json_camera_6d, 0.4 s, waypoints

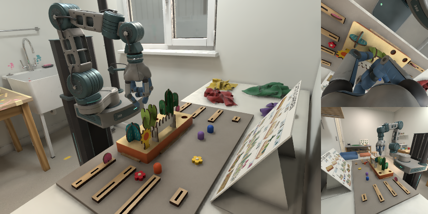R -79 -23 802, 8 91 41, 73 -33 59, 17, tips 0 -18 158, -23 0 96, 0 18 158, 16 0 125. Base. Camera 477, -6 -92 -39
{"arm": {"position": [-0.079, -0.023, 0.802], "rotation": [-0.675, -0.254, 0.693, 0.733, -0.332, 0.593], "gripper": 0.017, "thumb": [0.000, -0.018, 0.158], "index": [-0.023, 0.000, 0.096], "middle": [0.000, 0.018, 0.158], "ring": [0.016, 0.000, 0.125]}, "base": [0.000, 0.000, 0.000]}

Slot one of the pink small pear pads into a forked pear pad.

{"arm": {"position": [-0.127, 0.017, 0.756], "rotation": [-0.277, -0.363, 0.890, 0.958, -0.177, 0.226], "gripper": 0.017, "thumb": [0.000, -0.018, 0.158], "index": [-0.023, 0.000, 0.099], "middle": [0.000, 0.018, 0.158], "ring": [0.020, 0.000, 0.121]}, "base": [0.000, 0.000, 0.000]}
